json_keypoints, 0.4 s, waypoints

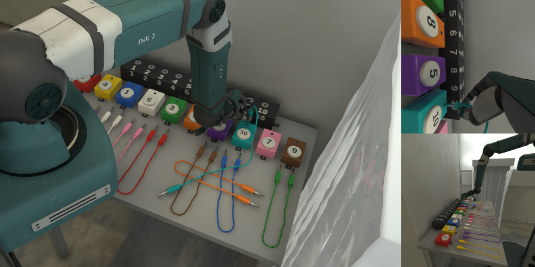R 673 120 807, 63 -34 -69, 61 78 17, 2, tips 17 36 123, 16 60 125, 7 45 63. Base. Camera -12 -411 1653, 46 48 -75, 79 -60 9
{"arm": {"points": [596.6, 161.3, 890.7, 666.1, 112.0, 805.6, 679.2, 128.9, 809.3], "thumb": [17.1, 35.6, 123.4], "index": [15.7, 59.8, 124.7], "middle": [6.9, 44.7, 62.5]}, "base": [0.0, 0.0, 0.000]}

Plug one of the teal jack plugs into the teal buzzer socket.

{"arm": {"points": [596.3, 161.7, 888.7, 666.3, 112.9, 803.6, 678.4, 128.5, 807.1], "thumb": [17.0, 48.8, 118.8], "index": [17.9, 46.5, 120.1], "middle": [6.9, 44.8, 62.5]}, "base": [0.2, 0.0, 0.000]}
